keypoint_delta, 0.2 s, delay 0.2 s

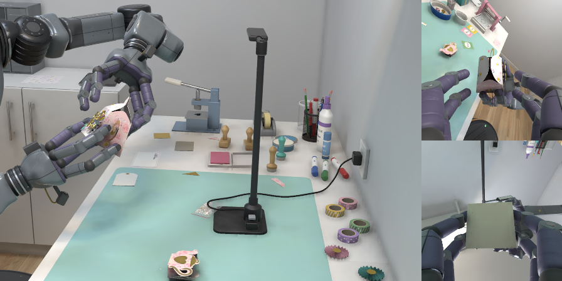R -218 387 1154, 84 -41 36, -36 8 93, 75, tips 22 -50 176, 22 45 176, -22 42 176, -22 -45 176. L -205 352 1197, -18 56 -81, -77 -59 -23, 90, tips 22 55 176, 22 -54 176, -22 -54 176, -22 54 176. Camera 623, 1 32 95, 100 -3 0

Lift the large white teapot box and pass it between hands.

R500500500494501514505498486t500503499i500494499m500493499r500507499 L495515478524517506480483493t500485500i500516500m500516500r500484500
